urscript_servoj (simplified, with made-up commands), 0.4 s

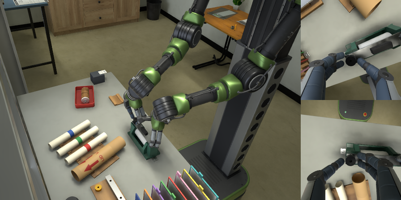R joints -23 26 53 -34 -93 -77, 557 -75 97, -11 6 -99, -17 98 8, 31, tips 0 -24 145, 12 23 146, -12 23 146. L joints -10 18 65 35 -92 65, 557 77 97, 13 1 -99, -51 -85 -8, 31, tips 0 24 146, 12 -23 147, -12 -24 147. Torso joints 825. Base. Camera 1002 670 921, -44 -64 -63, -85 52 7
right: servoj([-0.3928, 0.4548, 0.9259, -0.5850, -1.6174, -1.3453])
right: rq_move(193)
right: set_thumb([0.000, -0.024, 0.145])
right: set_index([0.012, 0.023, 0.146])
right: set_middle([-0.012, 0.023, 0.146])
left: servoj([-0.1799, 0.3209, 1.1312, 0.6083, -1.6045, 1.1426])
left: rq_move(193)
left: set_thumb([0.000, 0.024, 0.146])
left: set_index([0.012, -0.023, 0.147])
left: set_middle([-0.012, -0.024, 0.147])
set_torso([0.825])
set_base([0.000, 0.000, 0.0000])

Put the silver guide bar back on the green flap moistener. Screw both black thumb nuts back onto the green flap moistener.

right: servoj([-0.4063, 0.2553, 1.2229, -0.5359, -1.0976, -2.2962])
right: rq_move(192)
right: set_thumb([0.000, -0.025, 0.145])
right: set_index([0.012, 0.024, 0.146])
left: servoj([-0.2546, 0.1727, 1.3335, 0.4319, -1.0177, 2.1870])
left: set_middle([-0.012, -0.023, 0.147])
set_base([0.000, 0.000, -0.0006])
